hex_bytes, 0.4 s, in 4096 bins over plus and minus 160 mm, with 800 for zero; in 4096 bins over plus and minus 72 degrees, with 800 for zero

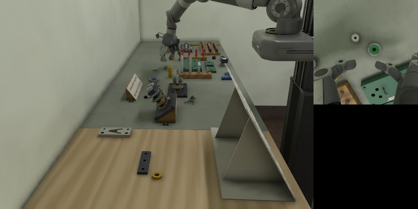R 56 482 1900, -14 99 8, 53 1 85, 49, tips 0 -37 158, 30 125 157, 0 35 161, -30 125 157. Base. Camera 552, -1 38 92, 100 3 0

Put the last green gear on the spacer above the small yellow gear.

8CD96F9F77FF80B7D5AD4800800800800800800800800800800800800800800800
